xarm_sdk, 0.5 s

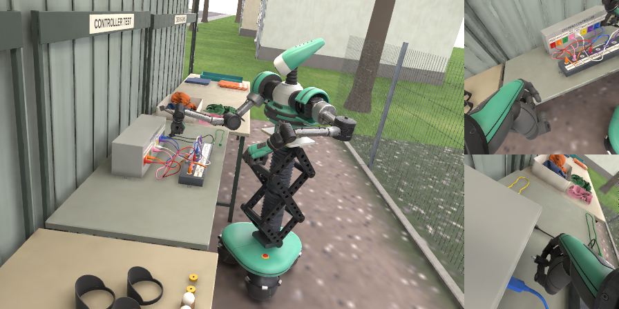R 538 -376 883, 20 -2 -98, -60 -79 -11, 1, tips 17 35 106, 18 57 107, 7 45 63, -10 43 56, -22 42 50. L 487 406 1041, -16 -25 -95, -86 51 1, 12, tips 17 -28 106, 17 -66 108, 7 -44 74, -9 -40 66, -21 -39 60. Base. Camera 1374 1583 1646, -51 -78 -36, -86 50 13
right.set_servo_cartesian([537.9, -376.2, 883.3, -173.8, -10.0, -38.5])
right.set_gripper_position(13)
right.move_thumb(17.5, 34.6, 106.1)
right.move_index(18.5, 57.5, 107.3)
right.move_middle(6.6, 44.5, 63.1)
right.move_ring(-9.9, 42.9, 56.0)
right.move_little(-21.9, 41.6, 50.4)
left.set_servo_cartesian([487.2, 405.9, 1040.6, 179.5, -17.3, -120.3])
left.set_gripper_position(107)
left.move_thumb(17.2, -27.9, 106.2)
left.move_index(17.3, -66.3, 107.5)
left.move_middle(6.6, -43.6, 74.4)
left.move_ring(-9.4, -40.3, 66.3)
left.move_little(-21.4, -38.7, 59.7)
base.move(0.0, 0.0, 0.0)

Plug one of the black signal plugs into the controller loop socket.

right.set_servo_cartesian([542.8, -380.0, 882.9, -173.8, -10.5, -38.5])
right.set_gripper_position(0)
right.move_thumb(20.8, 58.0, 89.9)
right.move_index(23.7, 35.3, 92.1)
right.move_middle(6.6, 44.6, 63.7)
right.move_ring(-10.0, 43.1, 56.0)
right.move_little(-21.5, 41.7, 50.3)
left.set_servo_cartesian([487.0, 405.8, 1040.7, 179.5, -17.3, -120.3])
left.move_thumb(17.4, -27.5, 106.1)
left.move_index(17.9, -66.4, 107.3)
left.move_middle(6.6, -43.7, 74.6)
left.move_ring(-9.5, -40.4, 65.8)
left.move_little(-21.2, -39.2, 59.5)
base.move(0.0, -0.1, 0.0)
